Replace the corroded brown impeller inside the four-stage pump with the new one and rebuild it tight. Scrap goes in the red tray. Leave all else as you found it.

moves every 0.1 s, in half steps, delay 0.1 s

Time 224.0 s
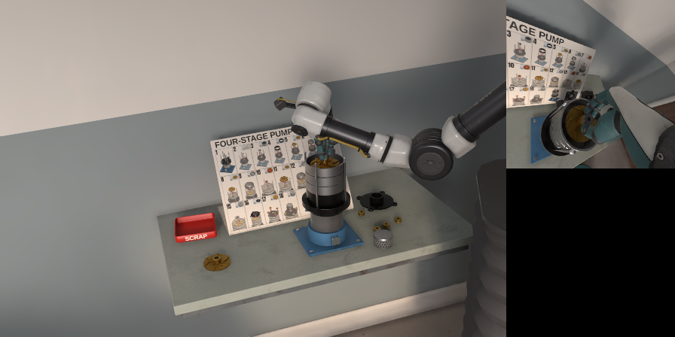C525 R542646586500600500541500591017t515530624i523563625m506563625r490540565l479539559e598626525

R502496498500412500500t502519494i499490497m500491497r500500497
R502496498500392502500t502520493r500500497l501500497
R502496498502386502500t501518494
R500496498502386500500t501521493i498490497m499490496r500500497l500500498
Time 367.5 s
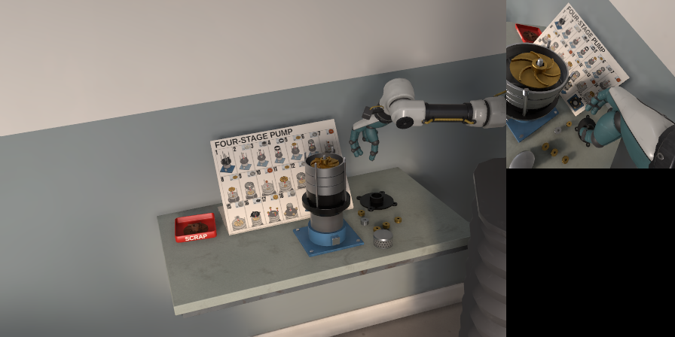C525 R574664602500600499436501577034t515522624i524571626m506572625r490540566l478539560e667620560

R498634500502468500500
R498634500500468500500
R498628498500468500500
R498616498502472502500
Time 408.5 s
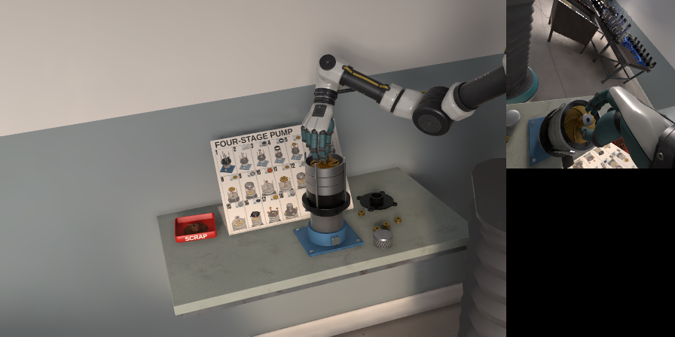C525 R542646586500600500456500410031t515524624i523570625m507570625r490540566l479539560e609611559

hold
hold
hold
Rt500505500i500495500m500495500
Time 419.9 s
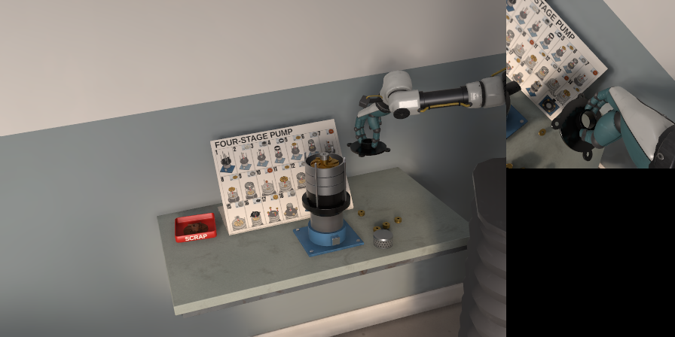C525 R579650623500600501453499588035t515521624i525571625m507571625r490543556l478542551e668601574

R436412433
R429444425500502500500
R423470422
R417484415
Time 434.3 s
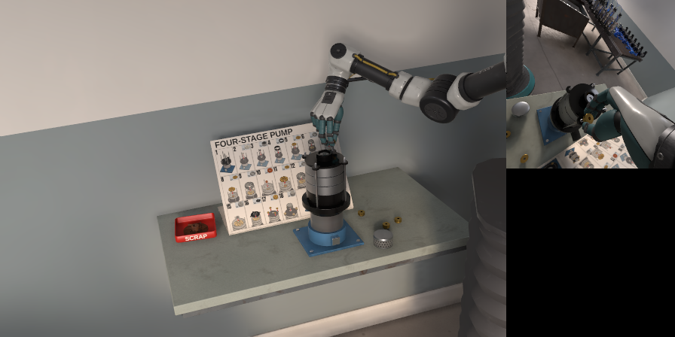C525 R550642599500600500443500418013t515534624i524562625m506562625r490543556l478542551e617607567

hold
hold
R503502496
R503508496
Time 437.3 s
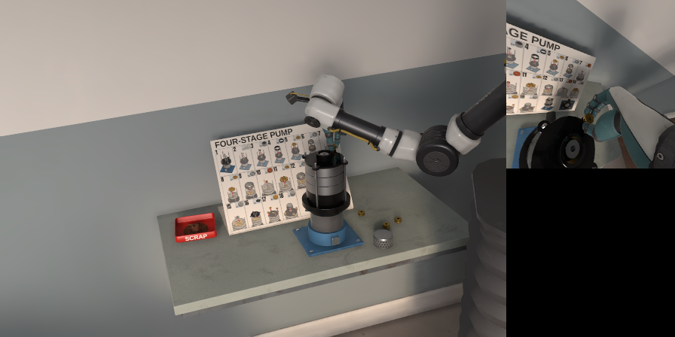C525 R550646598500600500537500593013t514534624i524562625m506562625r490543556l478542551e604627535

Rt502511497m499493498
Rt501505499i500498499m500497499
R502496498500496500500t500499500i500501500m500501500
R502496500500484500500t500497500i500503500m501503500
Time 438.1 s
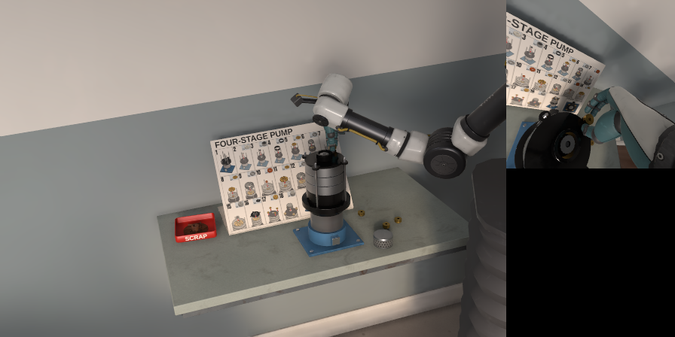C525 R550646599500600500496500600025t515527625i524568625m506568625r490542558l478541552e617632539

R502494498500378500500l500499503
R499494496500378502500l500500502
R499496496498380502500r500500502
R499496496498382502500r500500502l500500502
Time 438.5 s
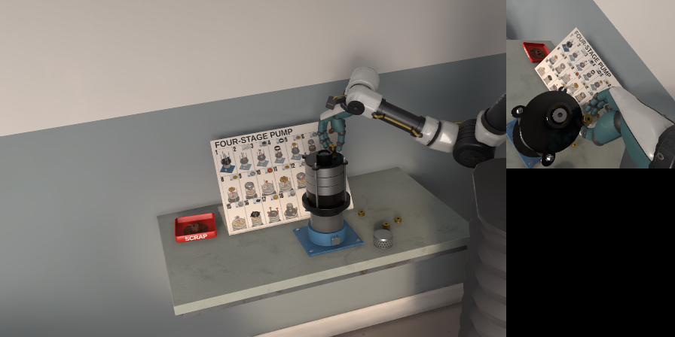C525 R550646599501600500424500565027t515525625i524568625m506568625r490541563l478540556e638627556

R501494496498390502500r500500502
R500494498498396502500r500500502l500500502
R498494500500398502500
R498496500498398502500
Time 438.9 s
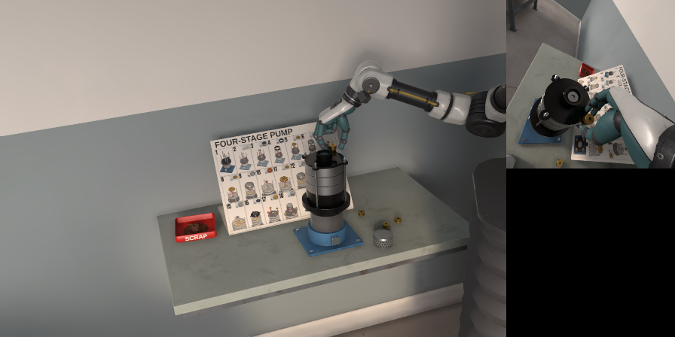C525 R550646598501600500400501497027t515525625i524568625m506568625r490541566l478540558e642616567

R498496500498398502500
R500496498500396500500l501499501
R500494498500396502500
R499494494500426502500
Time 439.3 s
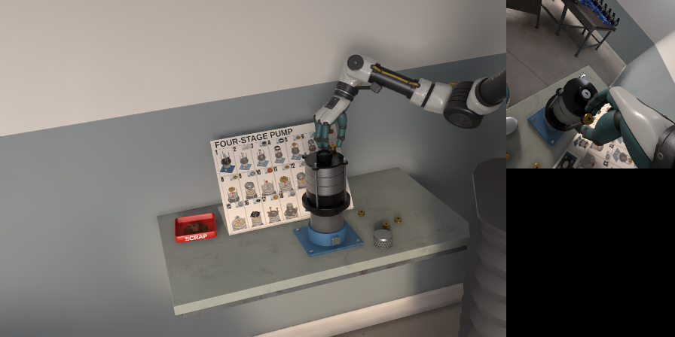C525 R550646599500600500425501434027t515525625i524568625m506568625r490541566l479539559e623611567

hold
hold
R507496497500500498500
hold
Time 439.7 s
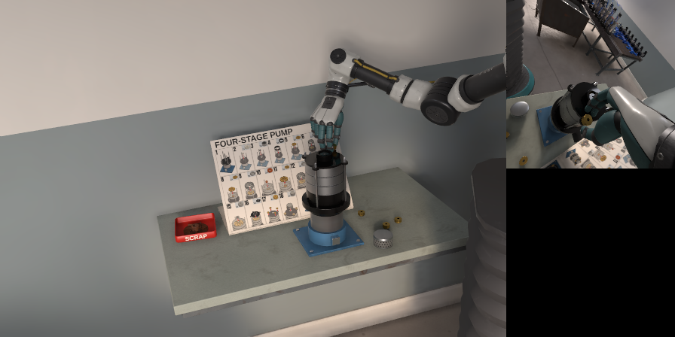C525 R550646599500600500442499418027t515525625i524568625m506567625r490541566l479539560e618608566

hold
Rt500506500i500496501m500496501
R500498498502498500500
Rt500506500i500496500m500495500
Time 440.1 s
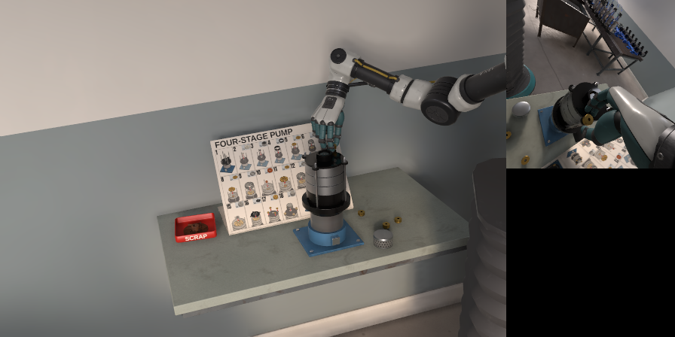C525 R550646599500600499443500418023t515528625i524566626m506566625r490541566l479539560e617608566

R501496496500502500500t500501499m500499499
R501496496500510500500t501507498i499496499m500497499r500500499l500500499
R503496496500522500500t502515495i499493498m500494497r500500497l500500498
R502496498502554500500t503524491i498489496m499490495l501500497
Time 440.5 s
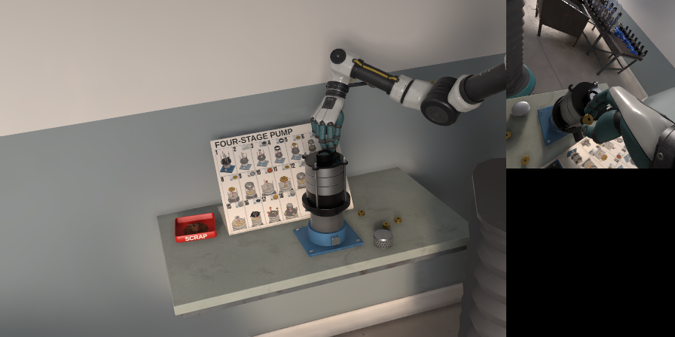C525 R550646599500600500440500420016t515530624i524562625m506562625r490541566l479539559e619609567

R503496496500584500500t502517494i499493497m500494497r500500497
R503494494500600502500t502517495i499492498m500494498r500500497l501501497
R501494494500602502500t502517495m500493498
R499494494500602500500t504520494i498489497m499491497r500500497l500500498
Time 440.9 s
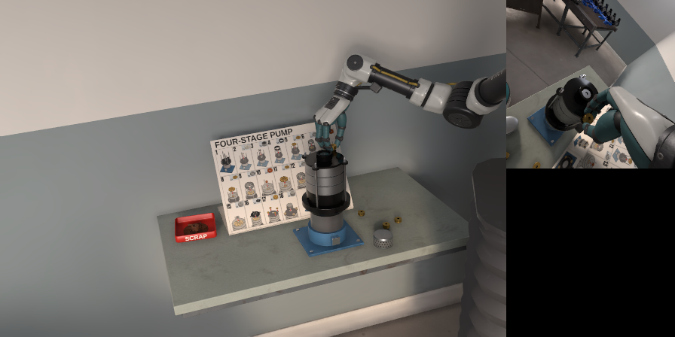C525 R550646599500600500407500463013t514533624i524561625m507561624r490540562l479539556e639614568

R499494496500602500500t505522492i498488496m499489496r500500497l500500498
R499496496500604500500m499489495l500500498
R499496496502610500500t505524491i498487495m500488495r500501497l500501498
R499496496502614500500l500501498
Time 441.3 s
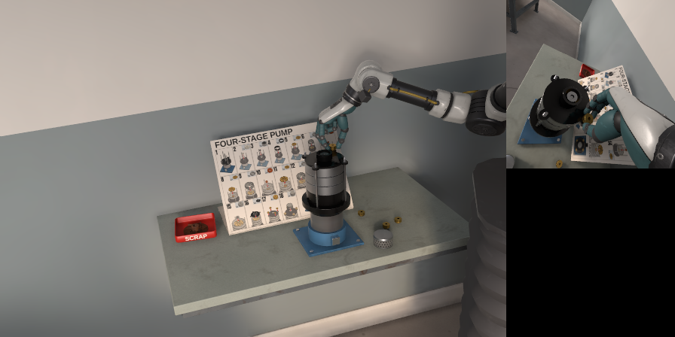C525 R550646599500600499405501531012t514533624i524561625m506560625r491540559l479540553e643623561

R498496498502616500500
R498496498500620498500i497488496m499489495r499501499l500501499
R498496498500620498500t505523492m499490496r499501499
R498496498500622498500t505522492i498489496m499491496l500501499
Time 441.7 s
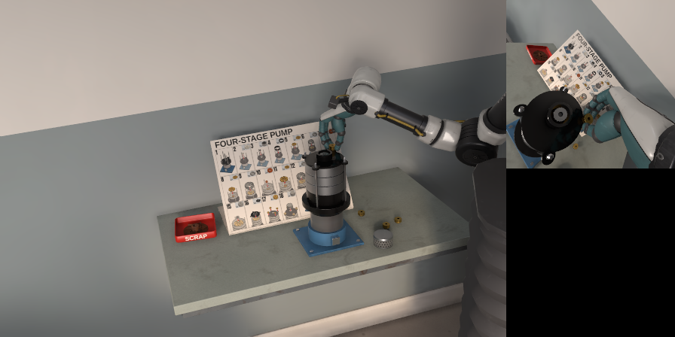C525 R550646599499600499454500589012t514533624i524561625m506560625r490542557l479541551e624633543

R498496498500622498500t505521492i498489496m500492496r500501499
R498494498501614496500t504520493i498490497m500493497
R499494496501576496500t504519494i498491497
hold
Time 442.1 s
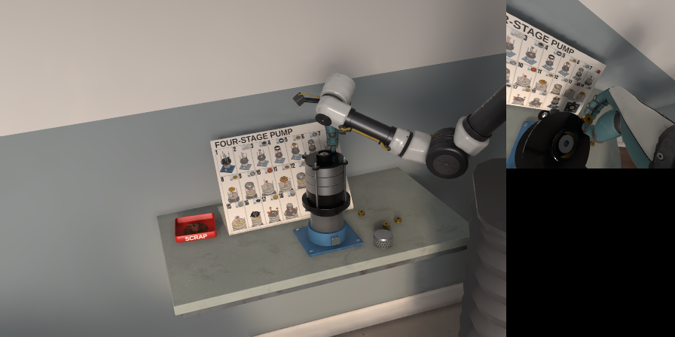C525 R550646599499600500530500596013t514532624i523561625m506560625r490542556l478542551e605628536

Rt504518494
Rm499493497
Rt504517494i499491497
R500494498500502500500t502509498i499496499m500497499
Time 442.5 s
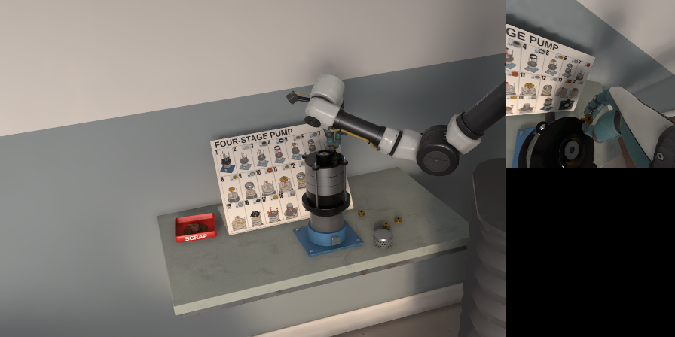C525 R550646598500600500536500593013t515532624i524561625m506560625r490543556l478542551e605628535

Rt499500500i499500500m501500500
R500496498500500500500t500498500i500502500m501502500
R500496498500492498500t500496500i500504500m500504500
R500496498500466500500t501494500i500506500m500507500r500499502l500499501
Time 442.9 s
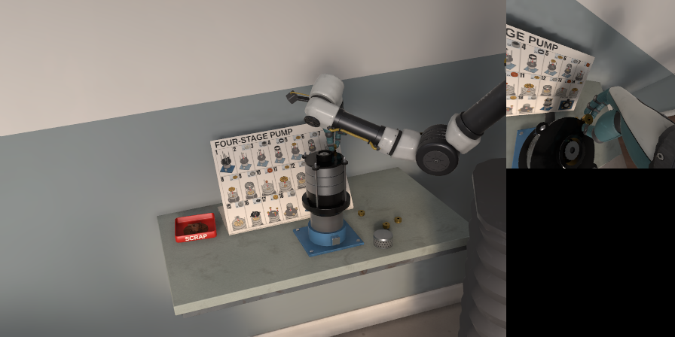C525 R550646599500600500536500593017t514530625i523562626m507562625r490543556l478542551e605627535

R503498496500426500500i500505500r500497503l500498505
R503498496500394500500t501498500r500498506l500499504
R505496497500380500500r500499504l501498504
R502494498500380500500r500500503l501499504
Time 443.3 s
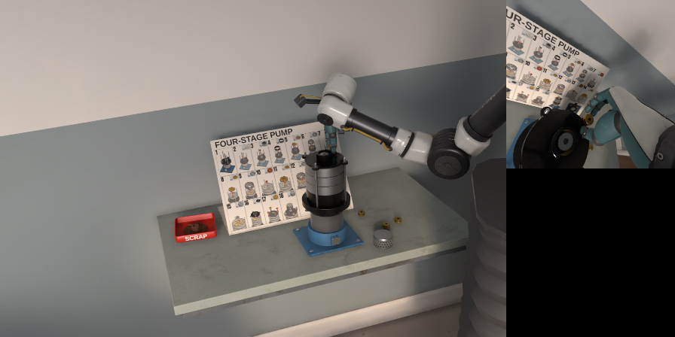C525 R550646599500600500485500599028t515525625i524568625m507568625r490540560l478540555e620633541

R500496498500378500500r500500502l501499504
R499496496500380502500r500500502
R499496494498380502500r500500502
R501496496498388502500r500500502l500500501
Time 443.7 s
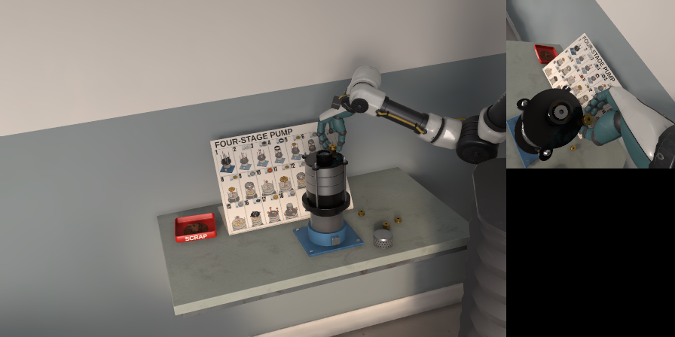C525 R550646599501600501418500557027t515526625i524568625m507568625r490540563l479539559e640626558

R500496498498392500500r500500502
R500496498498398502500r500500502
R498496498498398502500
R500496500498400502500
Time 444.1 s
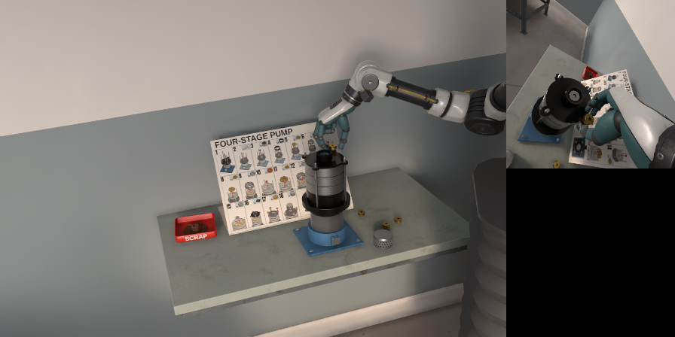C525 R550646598501600500401501488027t515526625i524568625m507568625r490540566l479539559e641615568

R500496500500398500500
R500496500500394500500
R499496496500408500500
R499494494498446500500
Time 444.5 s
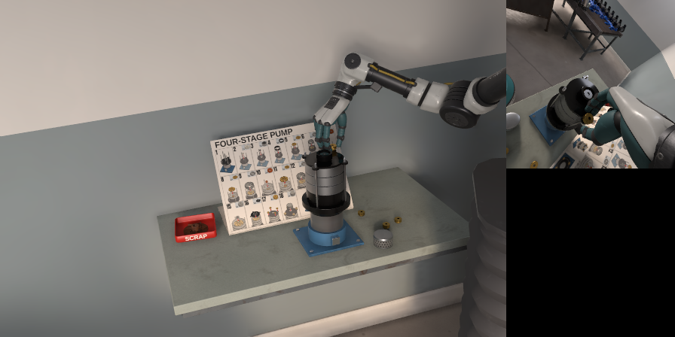C525 R550646599500600500431500428027t515526625i524568625m507568625r490540566l479539559e620610567

hold
R505496497500498500500
R505496497
Rt500506500i500495500m500496500
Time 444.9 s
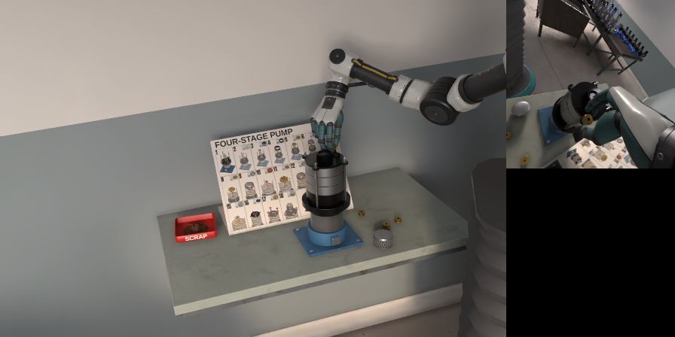C525 R550646599500600499443500418027t515526625i524568625m506567625r490540566l479539559e617608566

hold
R501496496502498500500t500506500i500495500m500495500
R501496496t500502500i500495500m500495500
R501496496500502500500t500504499i500499500m500499500
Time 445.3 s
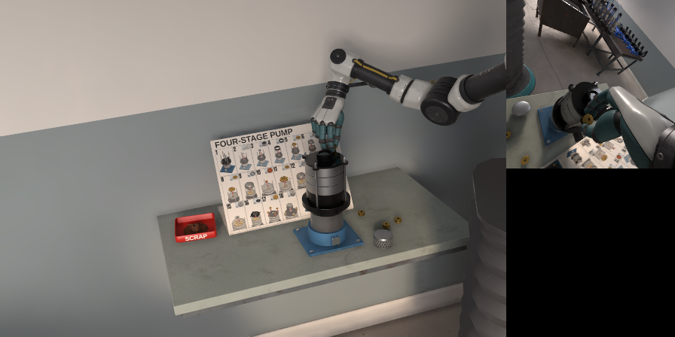C525 R550646599500600500443500418018t515530625i524563626m506563625r490540566l479539559e617608566

R501496496500510500500t501511496i499496498m500497498r500501498l500501499
R502496498500520500500t502520493i499493497m499494496r500500497l501500497
R502496498500550500500t502522492i499491497m499492496
R501496496500582500500i499491497m499491496r500500497l501501497
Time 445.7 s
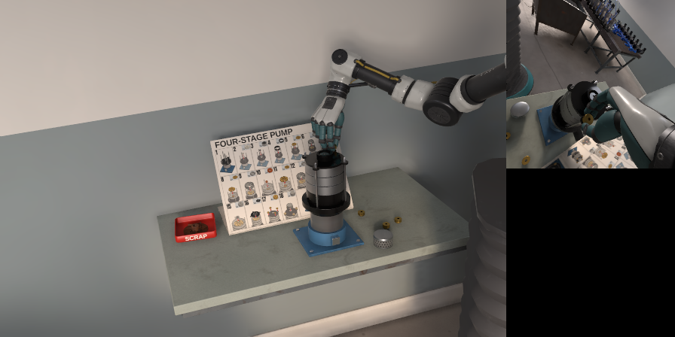C525 R550646599500600500436500423013t515533624i524561625m506562624r490540564l479539558e623610567

R501494494502600500500t502521492i498490496m500492497r500500497l501500497
R501494494500602502500t502521492i497489496m500492497
R499496496500602502500t504523491i497489496m500491496r500500497l500500498
R499496496500602502500l500500498
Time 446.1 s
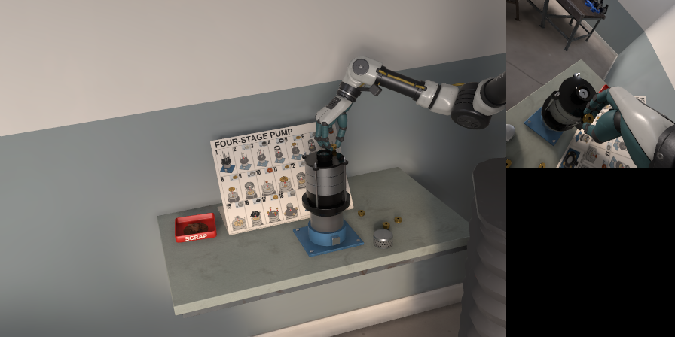C525 R550646599500600500403500477012t513534623i524560625m506561624r491540561l479539554e642615567

R499496496500606500500r500501497
R498496498500608500500l500501498
R498496498500612500500
R498494498500616500500i498488496r499501499
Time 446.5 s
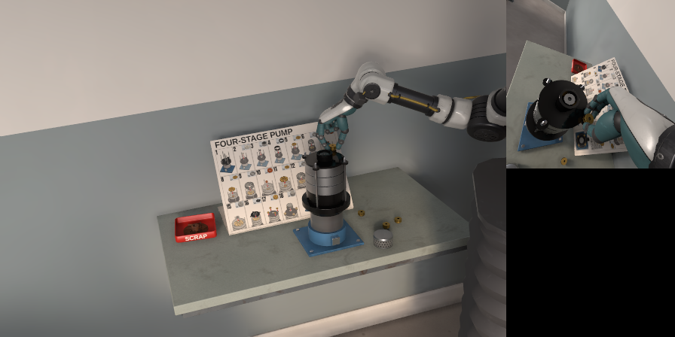C525 R550646598500600499411500547012t514534624i523561625m506561624r491541558l479540552e640626557

R498494500500618498500
R498496500500622498500r499501499l500501499
R500496498501622496500
R500494498501622496500
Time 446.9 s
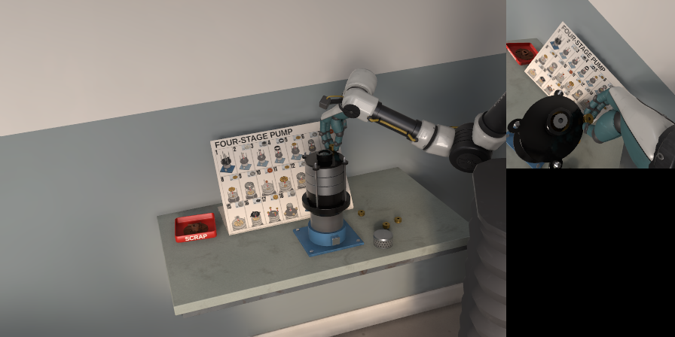C525 R550646598499600500471500596012t514533624i523560625m506560624r490542557l478541551e619633540

R500494498501616496500m500491497r500502499
R500494498500580498500
R502494498500538498500
hold
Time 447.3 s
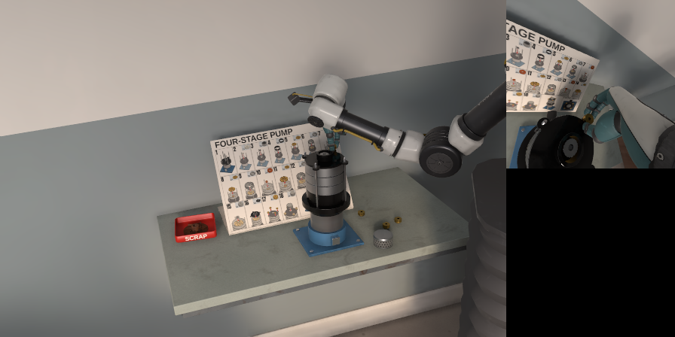C525 R550646598500600500535500594012t514533624i523560625m506560624r490543556l478542551e605628535

hold
Rt504519494i498491497m500493497
Rt501507498i499496499m500497499
R502496498498496500500t500499500i500501500m500501500
